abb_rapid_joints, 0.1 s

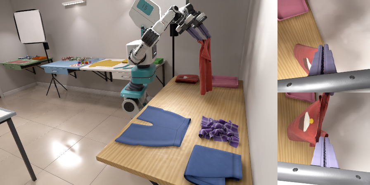R joints 133 48 -85 108 -85 88 -8, 494 -179 1229, 68 12 -72, 70 -37 61, 2. L joints 145 2 -115 68 -58 68 124, 564 -43 1226, 59 -16 -79, 71 -37 60, 3. Torso joints 307. Base. Camera 415 -1455 1369, -27 89 -38, 96 26 -8
T_ROB_R: MoveAbsJ [133.1,48.1,-85.5,107.8,-85.5,88.1,-8.4], vmax, fine, tool0;
T_ROB_R: g_MoveTo 2.4;
T_ROB_L: MoveAbsJ [144.9,2.3,-115.2,67.7,-58.2,68.2,124.3], vmax, fine, tool0;
T_ROB_L: g_MoveTo 3.0;
Set_torso [306.7];
Set_base [0.0,0.0,0.0];

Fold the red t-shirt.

T_ROB_R: MoveAbsJ [131.9,50.1,-86.6,107.2,-85.4,84.1,-15.1], vmax, fine, tool0;
T_ROB_R: g_MoveTo 0.0;
T_ROB_L: MoveAbsJ [145.9,1.1,-117.0,68.8,-59.2,67.4,130.0], vmax, fine, tool0;
T_ROB_L: g_MoveTo 5.5;
Set_base [0.0,0.2,0.0];
